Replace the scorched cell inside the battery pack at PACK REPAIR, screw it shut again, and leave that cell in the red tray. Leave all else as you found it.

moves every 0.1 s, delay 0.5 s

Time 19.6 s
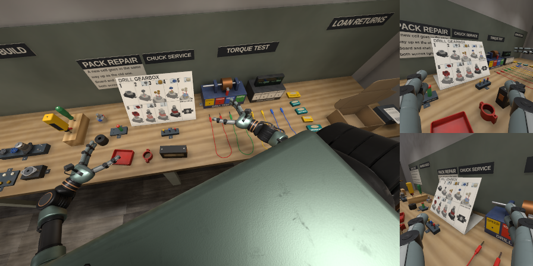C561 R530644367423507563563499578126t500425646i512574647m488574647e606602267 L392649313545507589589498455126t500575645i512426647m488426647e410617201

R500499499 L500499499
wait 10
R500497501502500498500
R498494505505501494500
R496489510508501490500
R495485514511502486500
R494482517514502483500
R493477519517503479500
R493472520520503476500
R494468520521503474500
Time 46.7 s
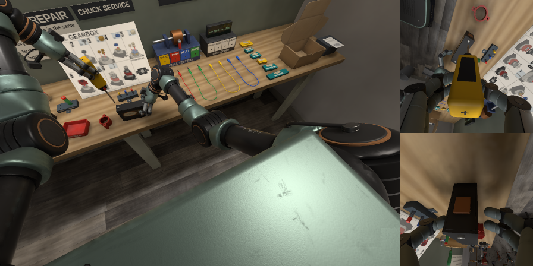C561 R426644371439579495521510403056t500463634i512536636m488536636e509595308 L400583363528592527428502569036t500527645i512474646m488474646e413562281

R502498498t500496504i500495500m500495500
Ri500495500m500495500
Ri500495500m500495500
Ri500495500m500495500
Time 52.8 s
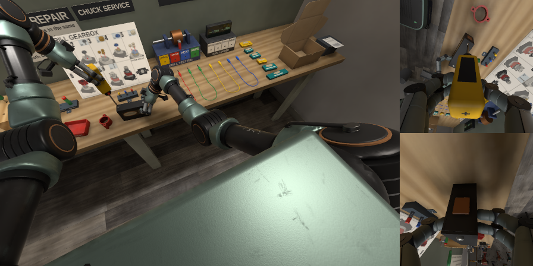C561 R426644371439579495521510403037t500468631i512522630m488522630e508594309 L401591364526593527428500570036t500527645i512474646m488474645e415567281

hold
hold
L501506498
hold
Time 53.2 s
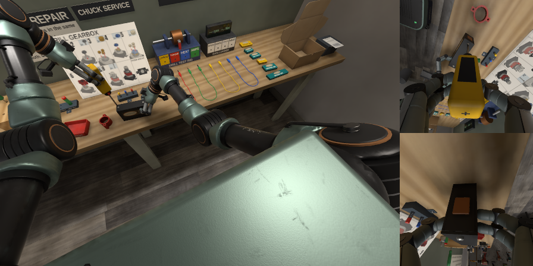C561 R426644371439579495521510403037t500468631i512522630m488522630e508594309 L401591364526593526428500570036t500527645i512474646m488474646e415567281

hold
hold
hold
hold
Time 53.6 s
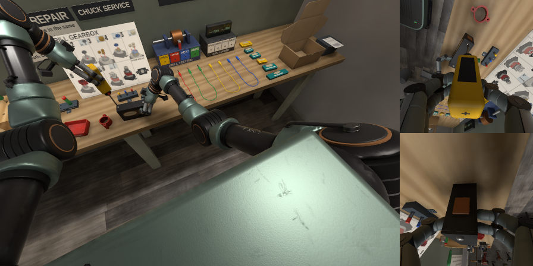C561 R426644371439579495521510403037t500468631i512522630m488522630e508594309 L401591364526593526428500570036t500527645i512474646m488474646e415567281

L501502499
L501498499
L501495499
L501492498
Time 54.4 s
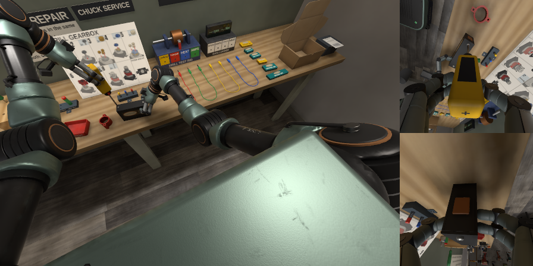C561 R426644371439579495521510403037t500468631i512522630m488522630e508594309 L401591364526593526428501570036t500527645i512474646m488474646e415566281

L551491514500504500500
Rt500512497i500489495m500489494 L551496513501504500500
L544499509501503500500
L533499506500503500500
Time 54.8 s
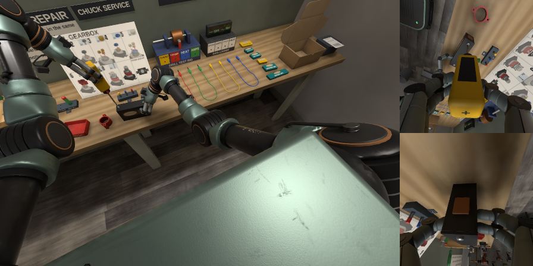C561 R426644371439579495521510403037t500468631i512522630m488522630e509594309 L401587364526593526428501569036t500527645i512474646m488475646e415564281

L517498502
L506498500
Li500522492m500521493
hold
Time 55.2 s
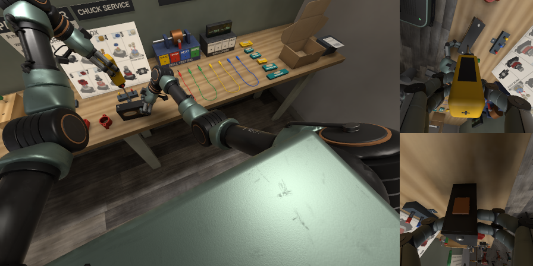C561 R426644371439579495521510403037t500468631i512522630m488522630e508594308 L419584369528593524432501573036t500527645i512474646m488475646e425562285

hold
hold
hold
L500498497
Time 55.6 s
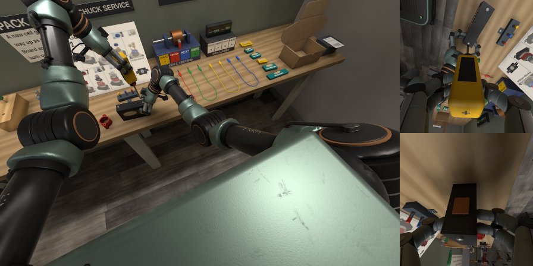C561 R426644371439579495521510403037t500467631i512522629m488522629e508595308 L428585372528593523434501575036t500527645i512474646m488475646e430561286

hold
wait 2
L502502499
L504508501501500501500
L504512501
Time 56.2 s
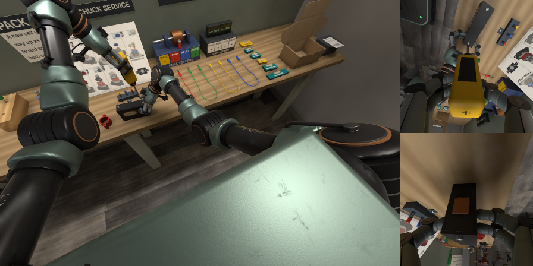C561 R426644371439579495521510403037t500467631i512522629m488522629e508595308 L428585371528593523434501575036t500527645i512474646m488475646e430562286

L503512500
L501509498
L501506498
L501505498
L501505498
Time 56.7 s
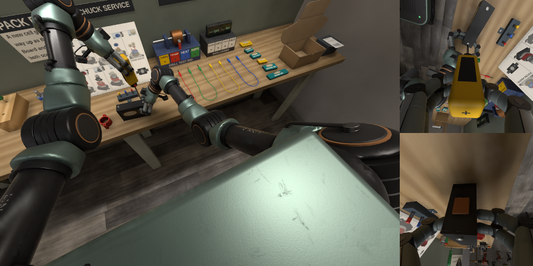C561 R426644371439579495521510403037t500467631i512522629m488522629e508595308 L429587372528593524434500575036t500527645i512474646m488475646e430563286

L501506498
hold
hold
R501499499
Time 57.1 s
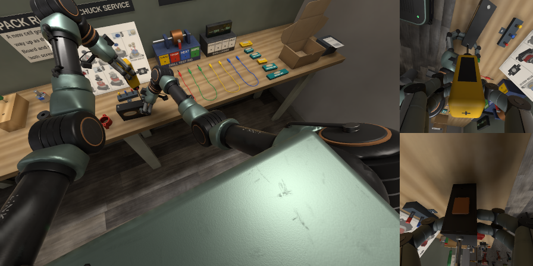C561 R426644371439579495521510403037t500467631i512522629m488522629e508595309 L429592373528593524434500575036t500527645i512474646m488475646e431565286

hold
hold
hold
hold
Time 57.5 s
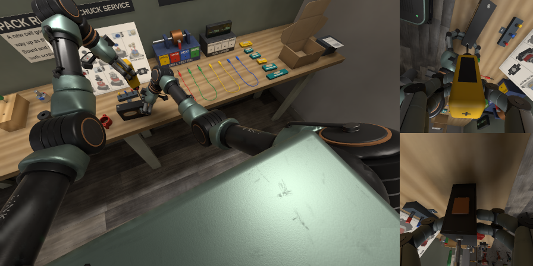C561 R426644371439579495521510403037t500467631i512521629m488521629e508594309 L429592373528593525434499575036t500527645i512475645m488475645e431566286

hold
hold
L500506498
hold
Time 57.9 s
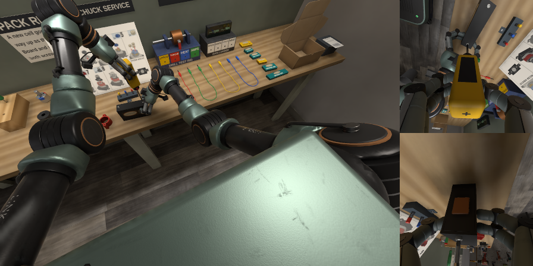C561 R426644371439579495521510403037t500467631i512521629m488521629e508595309 L429592373528593525434499575036t500527645i512475645m488475645e431566286

hold
L500506498
hold
hold
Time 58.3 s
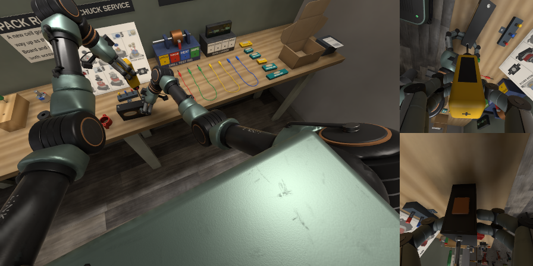C561 R426644371439579495521510403037t500467631i512521629m488521629e508594309 L429591373528593525434499575036t500527645i512475645m488475645e431566286

L500506498
hold
hold
hold
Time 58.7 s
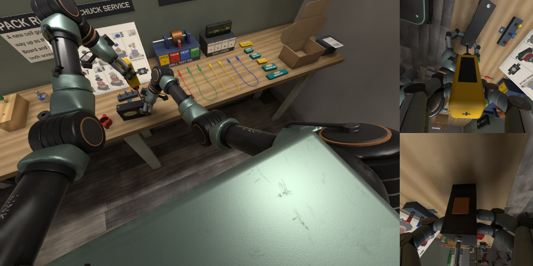C561 R426644371439579495521510403037t500467631i512521629m488521629e508594309 L429591373528593525434499575036t500527645i512475645m488475645e431566286

L500506498
hold
hold
hold
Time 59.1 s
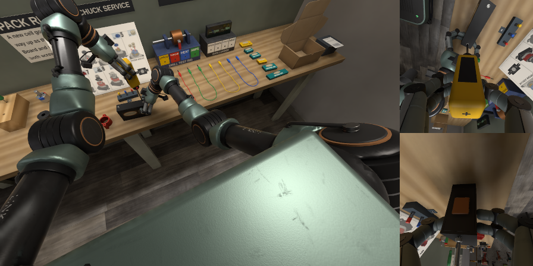C561 R426644371439579495521510403037t500467631i512521629m488521629e508594309 L429591373528593525434499575036t500527645i512475645m488475645e431565286

L500506497
hold
hold
hold
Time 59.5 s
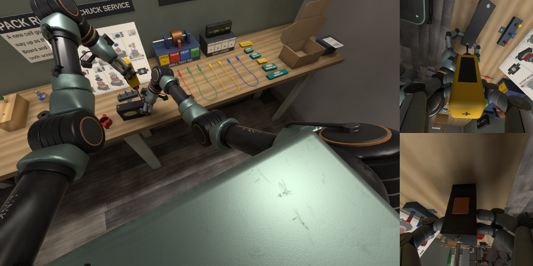C561 R426644371439579495521510403037t500467631i512521629m488521629e508594309 L429591373528593525434499575036t500527645i512475645m488475645e431565286

hold
hold
hold
hold
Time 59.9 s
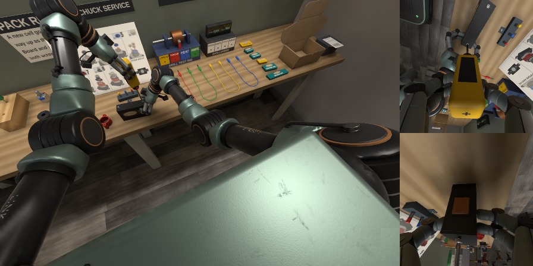C561 R426644371439579495521510403037t500467631i512521629m488521629e508594309 L429591373527593525434499575036t500527645i512475645m488475645e431566286

hold
hold
hold
L501502498
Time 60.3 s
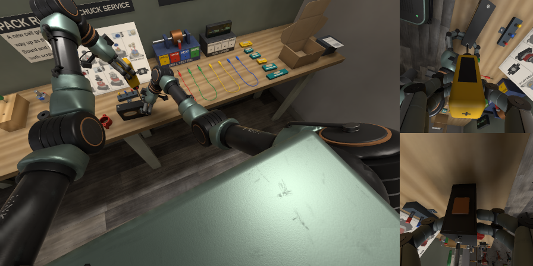C561 R426644371439579495521510403037t500467631i512521629m488521629e508595309 L429591373527593525434499575036t500527645i512475645m488475645e431566286

L501498498
L500495499
L500492498
L501488497t500473490i500521493m500520494
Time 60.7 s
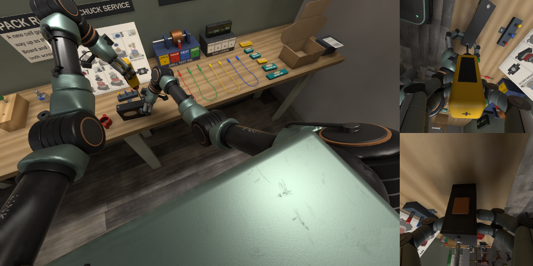C561 R426644371439579495521510403037t500467631i512521629m488521629e508595309 L429591373527593525434499575036t500527645i512475645m488475645e431566286

L500484497502499500500
L493473497507498501500
L486461496512496502500
R501497498500500501500 L482455494514495503500
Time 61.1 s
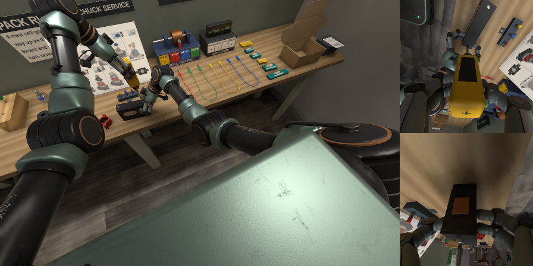C561 R426644371439579495521510403037t500467631i512521629m488521629e508594308 L429590372528593524434500575036t500528645i512475645m488475645e431565286

R501496498499500502500 L481454494515495503500
R501494499499500503500 L482455495515496503500
R501493499499500503500 L484456496514496503500
R501493499 L486463496512496503500
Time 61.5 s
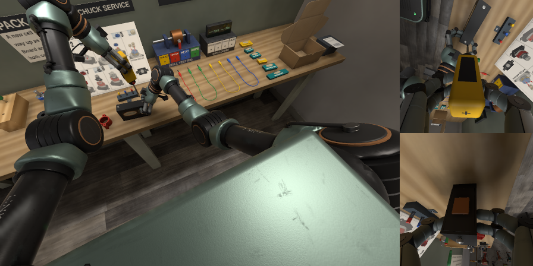C561 R426644371439579495521510403037t500467631i512521629m488521629e508595308 L427582372526592531433495574036t500527645i512475646m488475646e430565285

R501491498 L490472496509497502500
R501489498 L495485497505498501500
R501489498501500500500
R501492499
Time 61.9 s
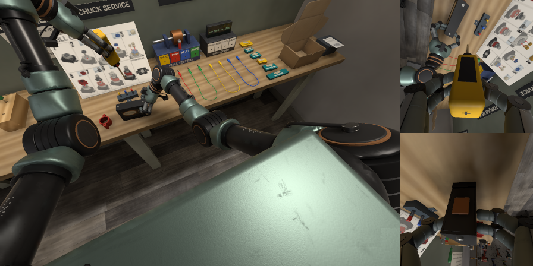C561 R426643371437578494521510403037t500467631i512521629m488521629e509595308 L420566371520585549429479567036t500527645i512475646m488475646e428567284

hold
R501498499500500500500
hold
R501497498
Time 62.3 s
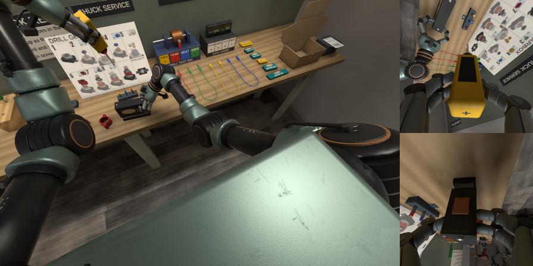C561 R426640371436577494520509403037t500467631i512521629m488521629e509595308 L415554371516578560427468560036t500527645i512475646m488475646e425566284

R501488498501500499500
R501477498502500498500
R501467498
R502463499
R507466500
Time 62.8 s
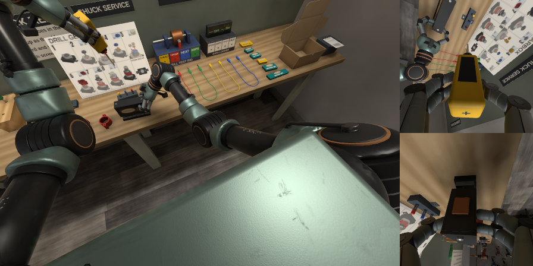C561 R426639371437577494521510403037t500467631i512521629m488521629e509595308 L415554371515578561426468560036t500527645i512475646m488475646e425566284

R514472502500501500500
R529481506500503500500
R541488509500504500500
R548495512500505500500
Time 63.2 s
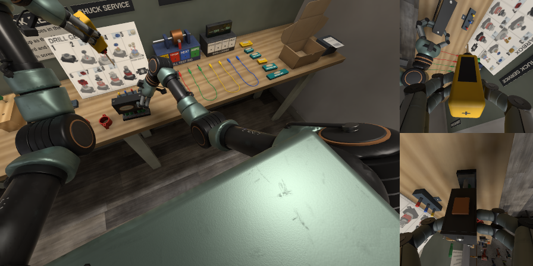C561 R426631371438579496521511403037t500467631i512521629m488521629e508595307 L415554371515578560426468560036t500527645i512475646m488475646e425566284

R550501513500506500500
R548506513500506500500
R548511513500507500500
R546515513500508500500
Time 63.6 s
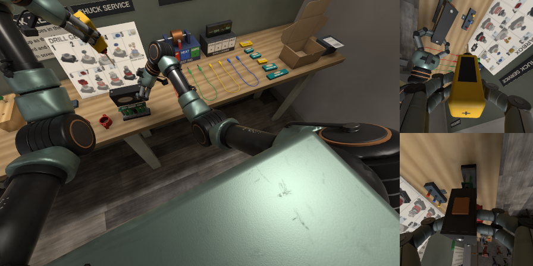C561 R430620372438579497519511403037t500467631i512521629m488521629e510595309 L415554371515578561426468560036t500527645i512475646m488475646e425566284

R546520513500508500500
R541522512500509501500
R538525509500509500500
R530525505500509500500
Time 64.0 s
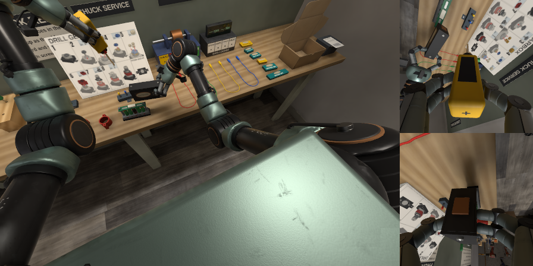C561 R450619377438579502511511401037t500467631i512521629m488521629e523602310 L415554371515578560426468560036t500527645i512475646m488475646e425566284

R520521501500508500500
R510512499
R503503498
hold
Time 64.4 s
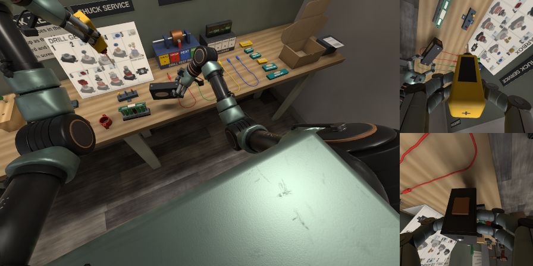C561 R469627384439579509500511401037t500467631i512521629m488521629e539608310 L415554371515578560426468560036t500527645i512475646m488475646e425566284

hold
hold
hold
R500496499 L500496498
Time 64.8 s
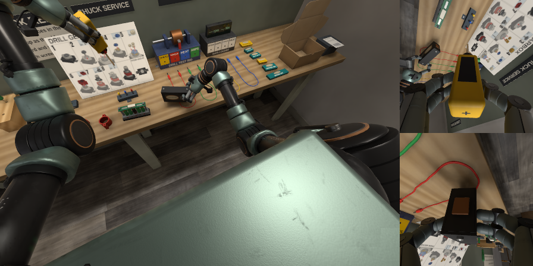C561 R480637386440579516488511401037t500467631i512521629m488521629e547611306 L415554371515578560426468560036t500527645i512475646m488475646e425566284

R500492499e499494501 L500492498e499492500
R500487499e499487501 L500486498e499486500
R501481498e499481500 L500480497e499480500
R501476498e499478501 L501475497e499476500
R500470498e499476502 L500470497e498472501
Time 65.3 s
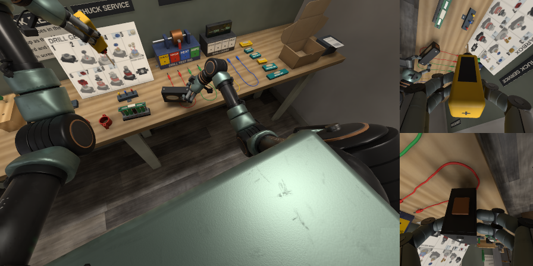C561 R481637386441579516488511401037t500467631i512521629m488521629e547612306 L415554371515578560426468560036t500527645i512475646m488475646e425566284

R500473498e498477502 L500473497e498473501
R500477499e498478501 L500477498e499477500
R500479499e499479501 L500479498e499478500
R500477499e499478501 L500477498e499477500
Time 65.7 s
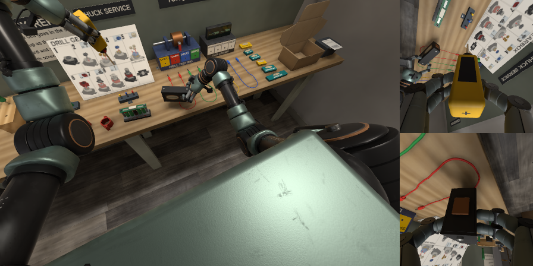C561 R480637386441579516488511401037t500467631i512521629m488521629e547610306 L415554371515578560426468560036t500527645i512475646m488475646e425565284

R500477498e499478501 L500476497e499476500
R500476498e499477501 L500475497e499476500
R500477498e499477501 L500476497e499476500
R500478498e499478501 L500478498e499477500
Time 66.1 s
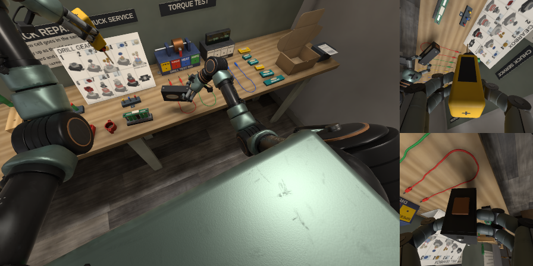C561 R481635386441579516488511401037t500467631i512521629m488521629e547611307 L415552371515578560426468560036t500527645i512475646m488475646e425565284

R500478498e499478501 L500478498e499477500
R500476499e499477501 L501476498e499476500
R501477499e499478501 L501476497e499477500
R501478498e499479501 L501478497e499478500
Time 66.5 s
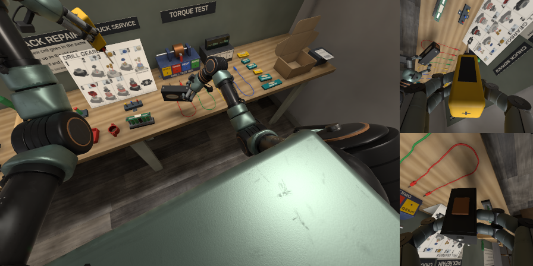C561 R481635386441579516488511401037t500467631i512521629m488521629e547610307 L415552371515578560426468560036t500527645i512475646m488475646e425563284

R500479498e499479501 L500479497e499479500
R500483498e498480500 L500483498e499481499
R500488499e498483500 L500487498e500485499
hold
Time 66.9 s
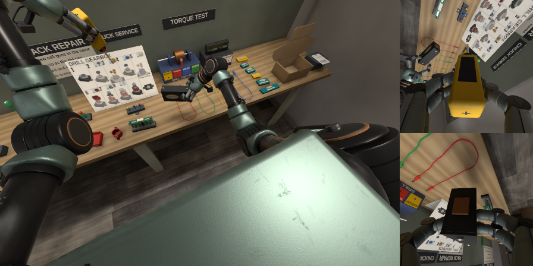C561 R480635386441579516488511401037t500467631i512521629m488521629e547611307 L415552371515578560426468560036t500527645i512475646m488475646e425565284

R500498498
Ri500489494m500490495
hold
hold
